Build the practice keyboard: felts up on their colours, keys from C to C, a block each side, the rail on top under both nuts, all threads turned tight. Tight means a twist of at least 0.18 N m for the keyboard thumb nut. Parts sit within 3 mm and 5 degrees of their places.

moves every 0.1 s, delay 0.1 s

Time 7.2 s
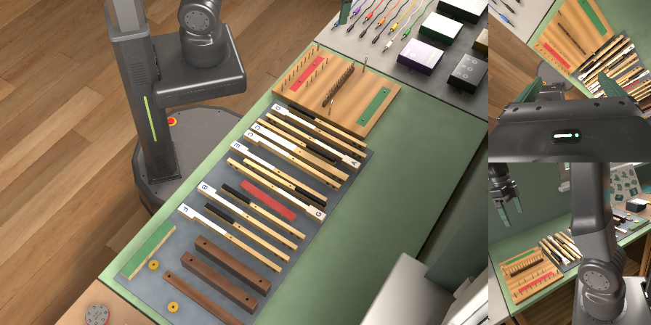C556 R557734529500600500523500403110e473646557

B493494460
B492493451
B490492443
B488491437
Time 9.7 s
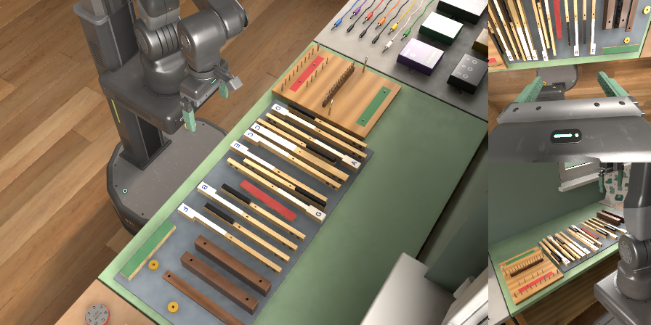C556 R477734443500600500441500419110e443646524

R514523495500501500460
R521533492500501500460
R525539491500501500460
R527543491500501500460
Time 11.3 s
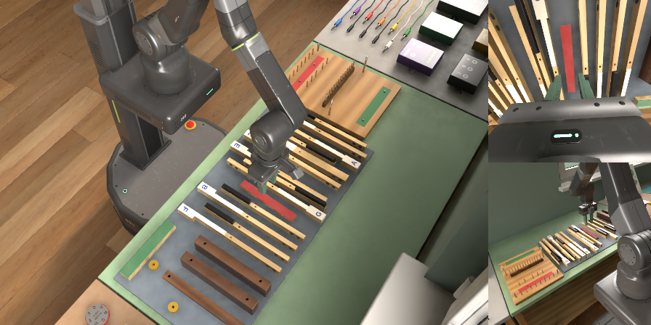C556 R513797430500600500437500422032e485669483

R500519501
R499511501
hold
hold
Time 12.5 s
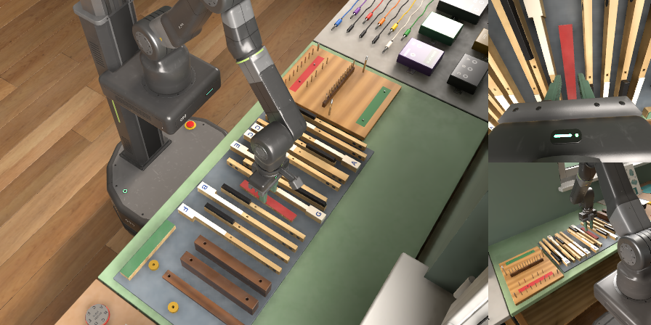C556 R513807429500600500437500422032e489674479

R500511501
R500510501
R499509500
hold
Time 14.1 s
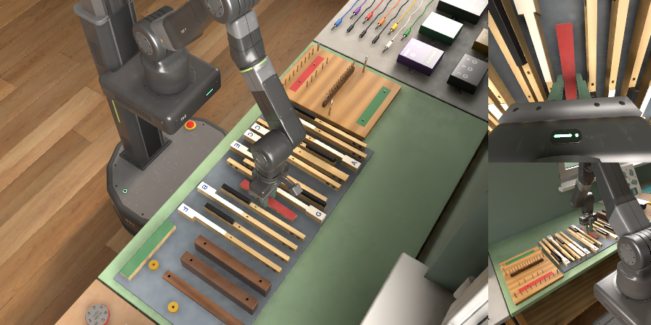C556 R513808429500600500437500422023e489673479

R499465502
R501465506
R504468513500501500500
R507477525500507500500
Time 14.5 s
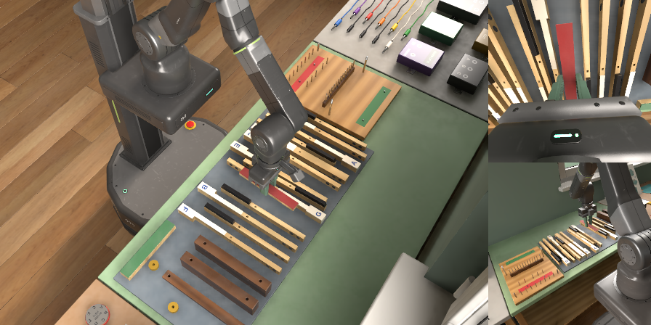C556 R514793431500600500437500423023e482665487

R510487536500513500500
R512494544501517500500
R513497548501520500500
R514499549500521500500
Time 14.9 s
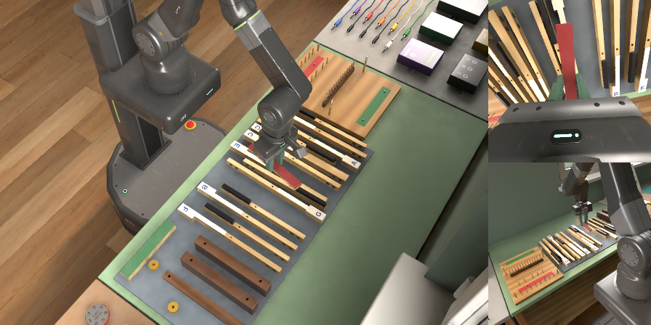C556 R518788448500600500422500438023e482660499

R514500550500521500500
R514499550501521499500
R513499550501521499500
R513499550500521500500
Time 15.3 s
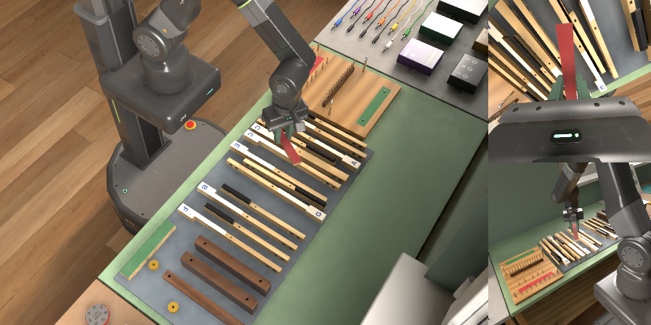C556 R525788470500600500406500466023e483657511

R514500550500520500500
R514500550501520500500
R514499549501521499500
R514499549501521499500
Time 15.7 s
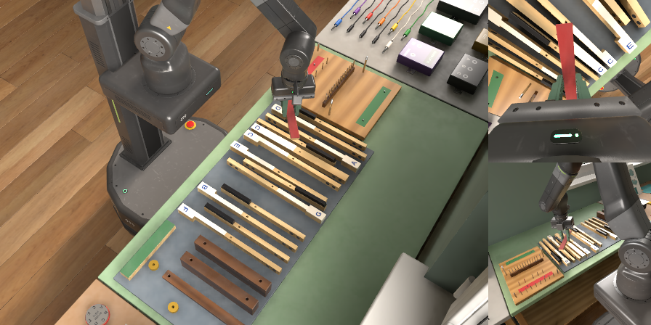C556 R531788492499600499400499498023e483656522

R514500550501521500500
R514500550501521500500
R514499549501521499500
R514499549501521499500
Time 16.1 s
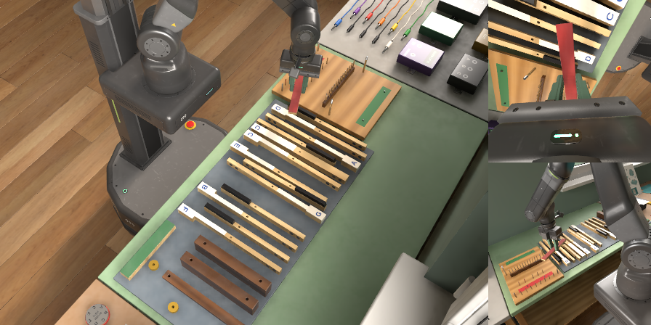C556 R538788514499600500405500530023e485656532

R514500549501521500500
R514500548500517500500
R513500546500512500500
R511504537501506500500
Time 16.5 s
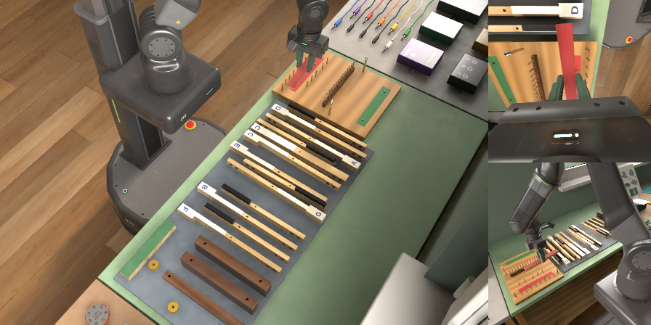C556 R544788536500600499416500555023e487658542

R508509527
R505515516
R502521508
R500524503
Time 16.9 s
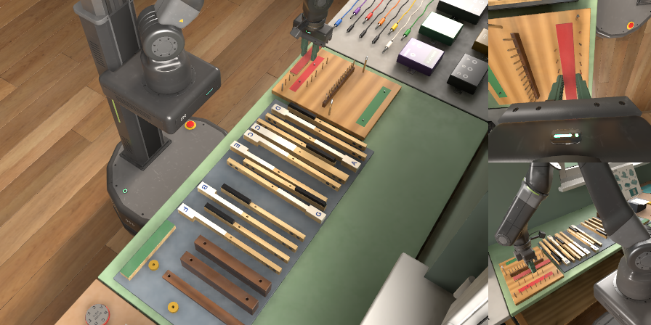C556 R547792546499600500418499558023e491660547

R500524501
R500522499
R499519499
R499511499
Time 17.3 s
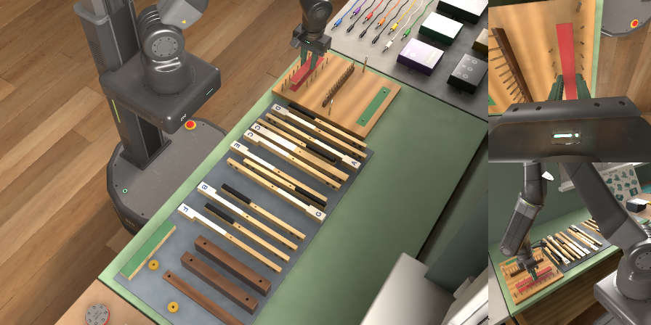C556 R548804547499600500418499558023e501667550

hold
R499499500
hold
hold
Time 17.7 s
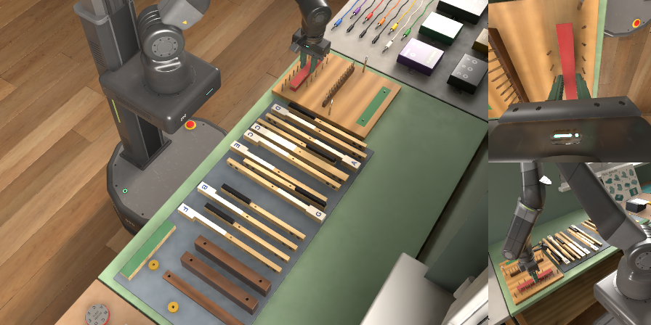C556 R548806547499600500418499558023e501667550

R499500499500500499500
R499501499
R499503499
R499504499
R499504499
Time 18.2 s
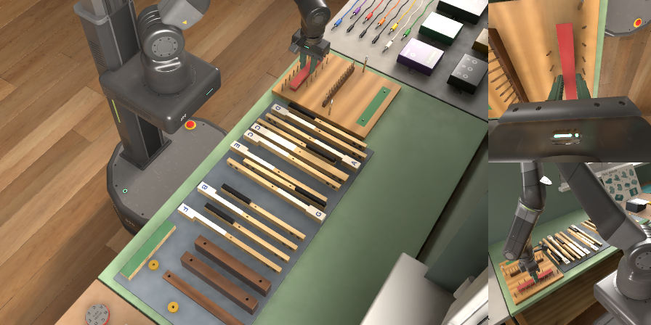C556 R548807547500600500418500558023e502668550

R500504500
R500505500
R499504500
R499502500
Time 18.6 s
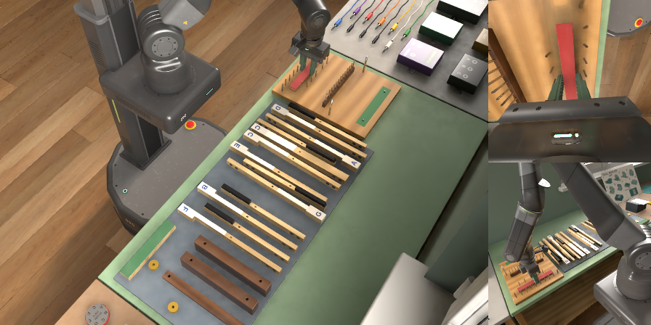C556 R548810547500600500418500558023e504669551

hold
hold
R499499500
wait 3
R499500500500500500510
R499500500500500500505
hold
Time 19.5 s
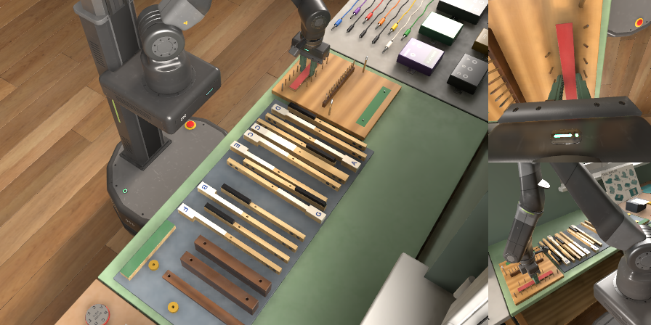C556 R548810547500600500418500558023e504669551

hold
hold
hold
hold
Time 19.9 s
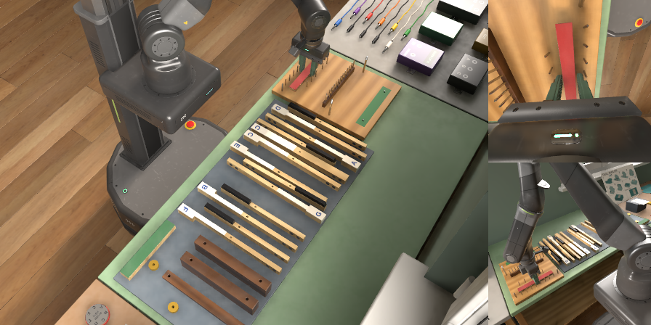C556 R548810547500600500418500558028e504670551

hold
hold
R499499499
hold
R499499499
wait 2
R499488499
R499476499
R499468500
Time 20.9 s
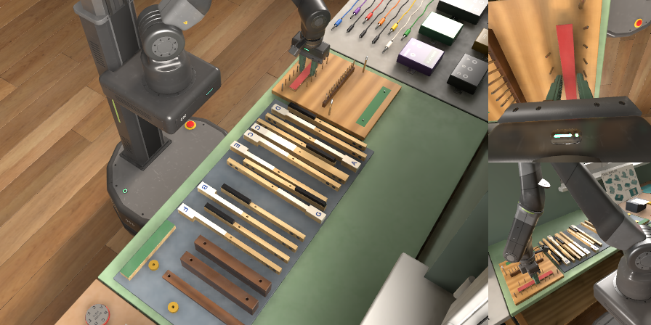C556 R548806546500600500418500558028e500666549

R498466499
R495468494
R490474486
R482485475
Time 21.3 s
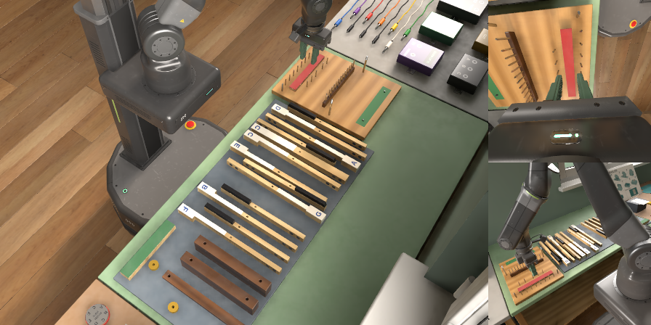C556 R546792545501600500418500558028e489659545

R475495465
R471499461
R469500459500501500510
R469499458
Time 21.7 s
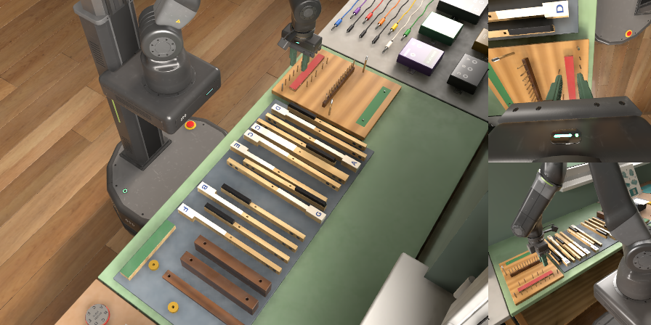C556 R535790529501600501418500558028e482655537

R469499458
R469500458
R469500458
R469500458
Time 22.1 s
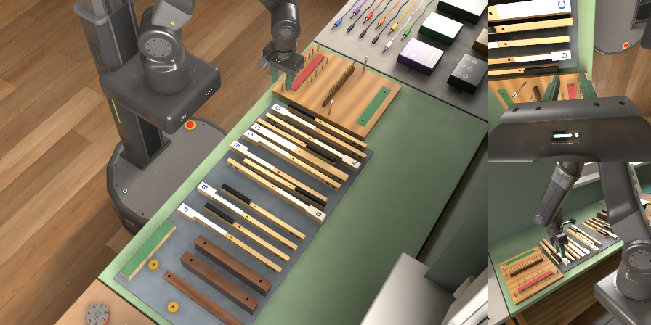C556 R521790511501600501419500558038e476652528

R469499458
R470500458
R470500458
R470500458
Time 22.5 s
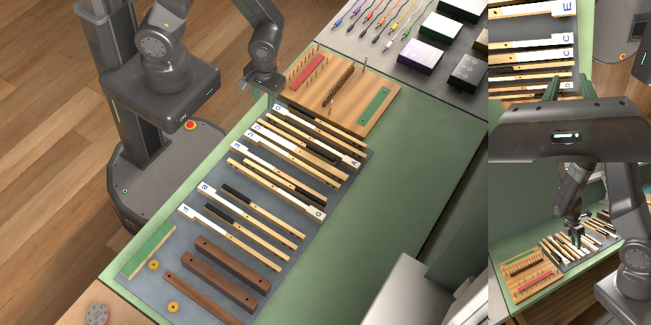C556 R508790492501600501419500558038e471651520

R470499458
R470499458
R470500458
R470500458
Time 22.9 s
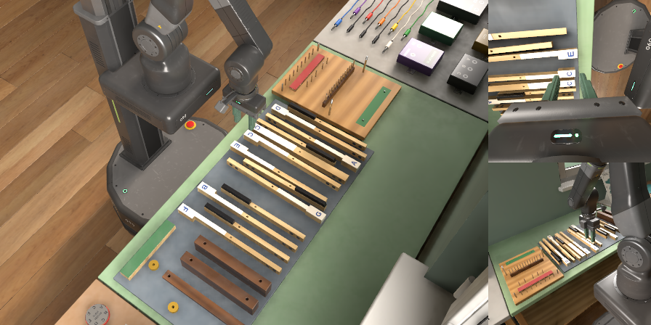C556 R494790474501600501419500558038e467651510

R469500458
R469500458
R470500458
R471499458
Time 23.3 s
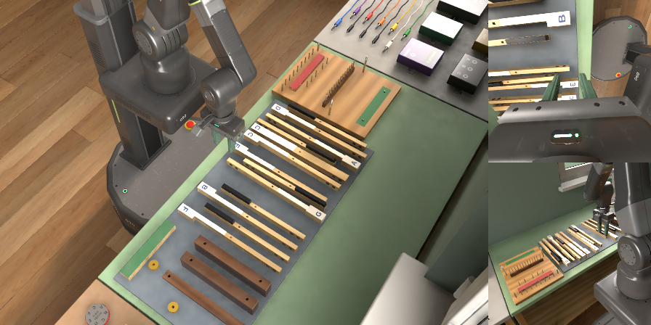C556 R481790455501600501419500558038e463653500

R470500458
R470500457499500501500
R470500457
R470499458
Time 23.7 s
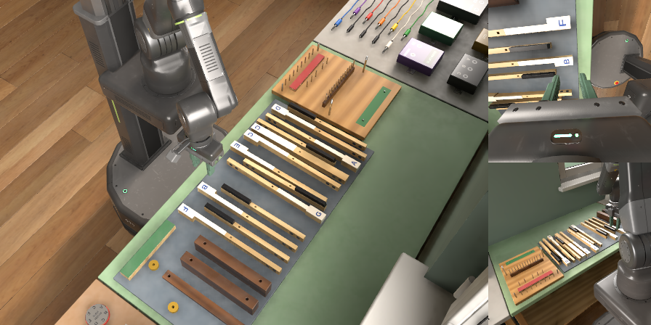C556 R467790436501600501419500559038e458657488

R470499458
R470500458
R470500459
R470499459
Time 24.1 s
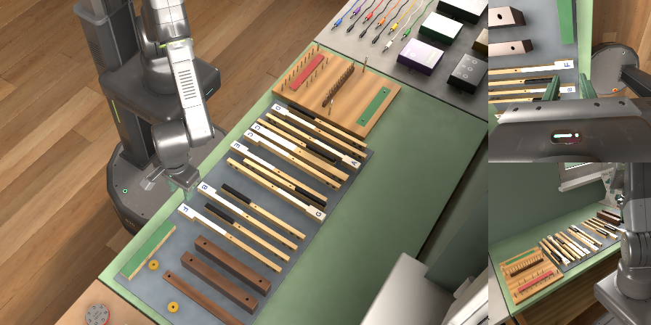C556 R454790418501600501419500558038e453662476

R470499460
R472500463
R475501467
R481506474
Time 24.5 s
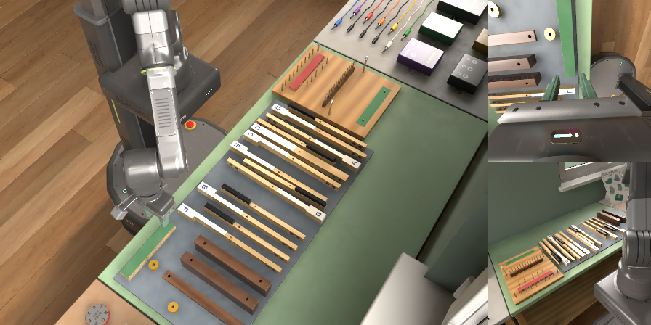C556 R441790400500600501419500558038e447668466

R487512482
R493518491
R496522496
R499522499
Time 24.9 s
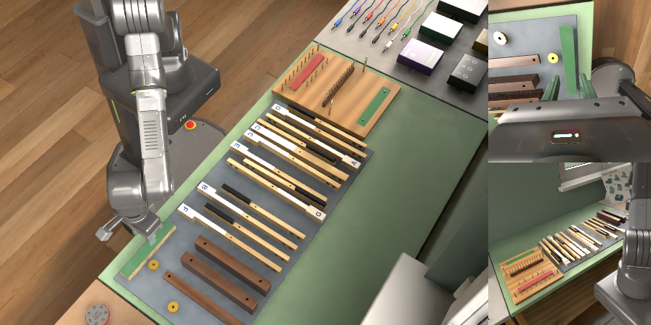C556 R435797393500600501419500558038e445675458

R500518501
R501510502
hold
R500499501
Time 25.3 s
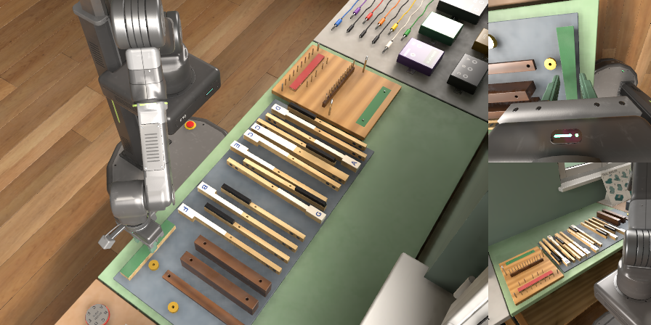C556 R435803393500600501419500558038e446677456

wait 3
R500499502
R501499502
R501499502
hold
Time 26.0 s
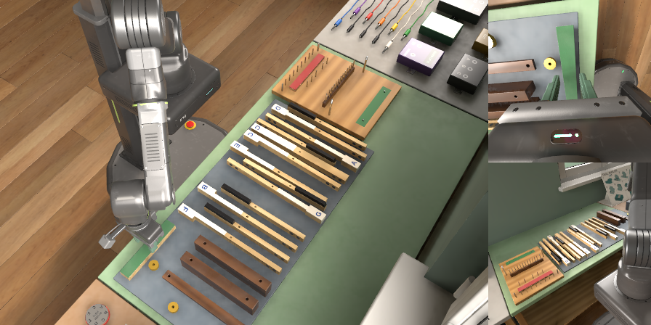C556 R436803393500600500419500558038e446677456

hold
R500505501
R500511501
R500512501
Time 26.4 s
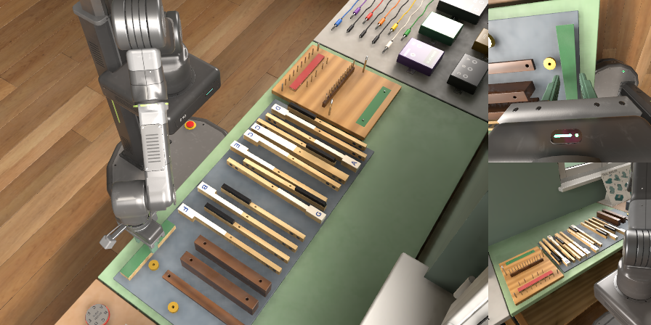C556 R436806393500600501419500558038e446679454

R500510501
R500509501
R500508501
R500505501
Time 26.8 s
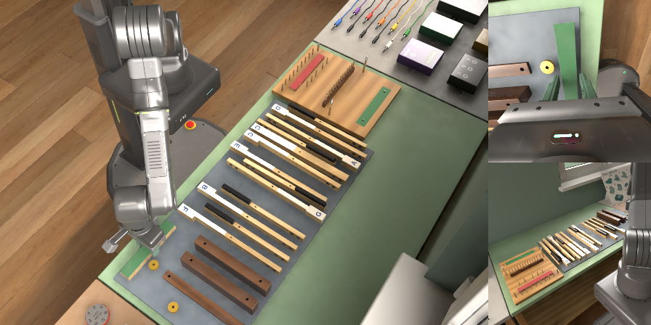C556 R436810393500600501419500558038e446681452

hold
hold
R500499501500500500462
hold
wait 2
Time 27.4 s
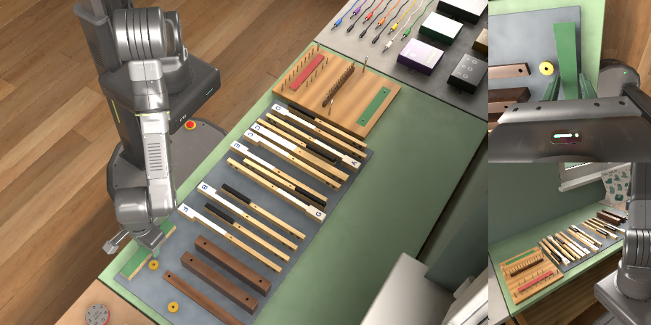C556 R436811393500600501419500558030e446681452

hold
hold
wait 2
R500486501
R500472501
